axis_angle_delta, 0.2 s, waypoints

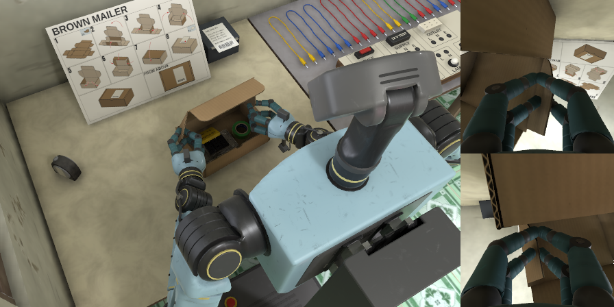R 457 -99 114, 92 33 -22, -32 94 10, 0, tips 18 -4 129, 19 7 129, -19 6 131, -19 -9 131. L 460 110 123, 92 -33 -21, 32 94 -9, 0, tips 19 5 129, 19 -5 129, -19 0 128, -19 13 133. Base. Camera -136 338 1098, 43 -27 -86, -48 -88 3

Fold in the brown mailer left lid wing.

right position: 0.1 0.1 -0.2; rotation: -0.89 0.35 0.29 0.4; thumb: 0.0 -0.8 0.0; index: 0.0 0.4 0.0; middle: 0.0 0.0 -0.3; ring: 0.0 0.3 -0.2
left position: -0.1 0.0 -0.3; rotation: -0.10 0.99 -0.05 0.7; thumb: 0.0 -1.6 -1.0; index: 0.0 2.6 -1.7; middle: 0.0 2.1 -1.5; ring: 0.0 -3.6 -2.3
base: 0.0 0.0 0.0
